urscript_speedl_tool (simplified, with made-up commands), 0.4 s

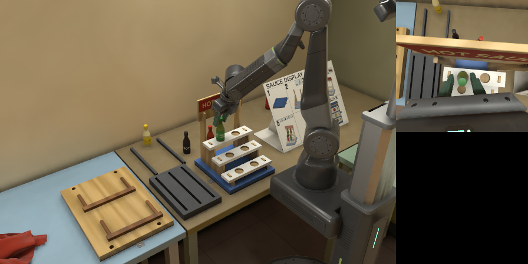R 65 794 1363, -24 94 25, 72 0 70, 39. Base. Camera 1844, -1 53 85, 100 3 0

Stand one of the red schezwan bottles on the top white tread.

speedl(in_tool([0.001, 0.001, -0.019, 0.00, 0.00, 0.00]), a=5)
rq_move(162)
set_base([0.000, 0.000, 0.000])
